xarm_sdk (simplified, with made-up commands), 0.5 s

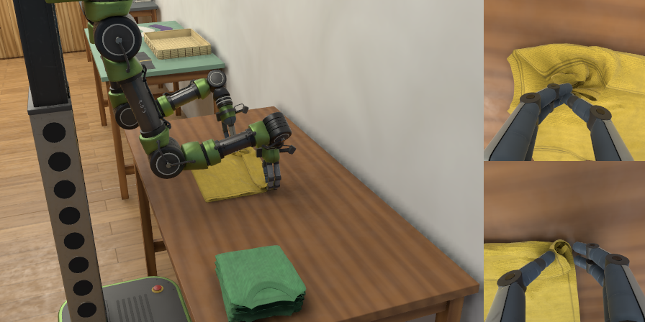R 523 -172 26, 0 0 -100, -6 -100 0, 27, tips 0 -23 145, 12 21 147, -12 21 146. L 495 149 46, 14 0 -99, -1 -100 0, 0, tips 0 -1 144, 12 3 143, -12 -6 148. Base. Camera -49 -1675 876, 27 86 -43, 95 -31 -3
right.set_servo_cartesian([523.4, -172.4, 26.0, -180.0, -0.1, -3.4])
right.set_gripper_position(182)
right.move_thumb(0.0, -22.8, 145.2)
right.move_index(11.5, 21.3, 146.6)
right.move_middle(-11.5, 21.3, 146.3)
left.set_servo_cartesian([494.8, 148.5, 46.1, 179.9, -8.0, -0.3])
left.set_gripper_position(0)
left.move_thumb(0.0, -1.0, 143.6)
left.move_index(11.5, 2.9, 143.5)
left.move_middle(-11.5, -5.7, 147.8)
base.move(0.0, 0.0, 0.0)

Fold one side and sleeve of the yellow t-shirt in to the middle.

right.set_servo_cartesian([534.2, -169.3, 28.3, -180.0, 0.0, -0.9])
right.set_gripper_position(185)
right.move_thumb(0.0, -23.0, 145.2)
right.move_index(11.5, 21.7, 146.2)
right.move_middle(-11.5, 21.7, 146.4)
left.set_servo_cartesian([494.8, 148.6, 46.0, 179.9, -8.0, -0.4])
left.move_thumb(0.0, -29.7, 122.7)
left.move_index(11.5, 20.8, 131.6)
left.move_middle(-11.5, 24.6, 129.4)
base.move(0.1, 0.2, 0.0)
